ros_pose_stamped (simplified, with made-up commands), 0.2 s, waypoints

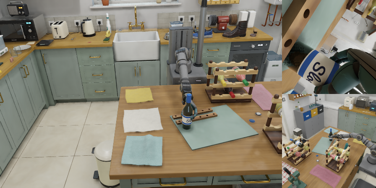R 794 -97 96, 74 -58 -34, 61 79 0, 48, tips 13 10 104, 20 72 105, 5 71 105. Base. Camera 1898 -340 908, -86 -2 -51, 0 100 -4
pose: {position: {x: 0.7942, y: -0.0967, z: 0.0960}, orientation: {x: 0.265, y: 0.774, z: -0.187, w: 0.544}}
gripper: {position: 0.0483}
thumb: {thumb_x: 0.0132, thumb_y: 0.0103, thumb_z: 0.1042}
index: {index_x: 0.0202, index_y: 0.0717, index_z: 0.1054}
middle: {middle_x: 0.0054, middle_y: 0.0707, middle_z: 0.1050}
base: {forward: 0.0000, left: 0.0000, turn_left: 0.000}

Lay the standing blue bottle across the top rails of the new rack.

pose: {position: {x: 0.7897, y: -0.0936, z: 0.1313}, orientation: {x: 0.269, y: 0.775, z: -0.186, w: 0.540}}
gripper: {position: 0.0333}
thumb: {thumb_x: 0.0155, thumb_y: 0.0456, thumb_z: 0.0942}
index: {index_x: 0.0181, index_y: 0.0516, index_z: 0.1024}
middle: {middle_x: 0.0045, middle_y: 0.0514, middle_z: 0.1001}
base: {forward: 0.0001, left: -0.0007, turn_left: 0.000}
